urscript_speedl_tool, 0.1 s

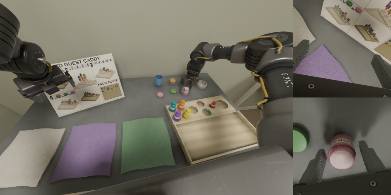R 290 519 530, 0 100 0, 98 0 22, 58. L -365 291 288, -35 87 33, 69 0 72, 110. Base. Head -11 49. Camera 555, 0 75 66, 100 0 0

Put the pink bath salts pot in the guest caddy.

speedl(in_tool([0.000, 0.000, 0.000, 0.00, 0.00, 0.00]), a=5) # right
rq_move(137) # right
speedl(in_tool([0.000, 0.000, 0.000, 0.00, 0.00, 0.00]), a=5) # left
rq_move(0) # left
set_base([0.000, 0.000, 0.00])
set_head([0.00, 0.00])
